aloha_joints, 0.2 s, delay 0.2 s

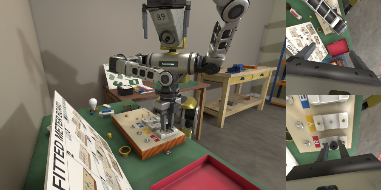R joints 92 -5 -98 81 -86 82 -161, 387 106 879, 0 0 -100, -92 39 1, 31. L joints 141 15 -113 59 -45 109 -113, 449 111 1237, 0 1 -100, -42 91 1, 110. Torso joints 363. Base. Camera 895 288 1183, -82 -48 -29, -50 86 -2
[2.452, 0.254, -1.966, 1.029, -0.781, 1.910, -1.969, 1.00, 1.613, -0.085, -1.714, 1.413, -1.501, 1.432, -2.818, 0.28, 0.363, 0.000, 0.000, 0.000]

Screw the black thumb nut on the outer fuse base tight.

[2.453, 0.254, -1.966, 1.029, -0.781, 1.910, -1.969, 1.00, 1.613, -0.086, -1.714, 1.417, -1.505, 1.431, -2.867, 0.00, 0.363, 0.000, 0.000, 0.000]
